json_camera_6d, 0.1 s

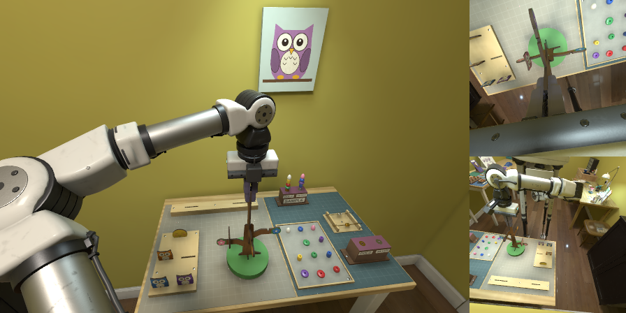R 39 99 503, 0 86 51, 100 -4 6, 4. Base. Camera 606, 0 -86 -50
{"arm": {"position": [0.039, 0.099, 0.503], "rotation": [-0.069, -0.511, 0.857, 0.998, -0.040, 0.057], "gripper": 0.004}, "base": [0.000, 0.000, 0.000]}

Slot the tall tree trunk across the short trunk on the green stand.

{"arm": {"position": [0.039, 0.113, 0.510], "rotation": [-0.069, -0.511, 0.857, 0.998, -0.040, 0.057], "gripper": 0.000}, "base": [0.000, 0.000, 0.000]}
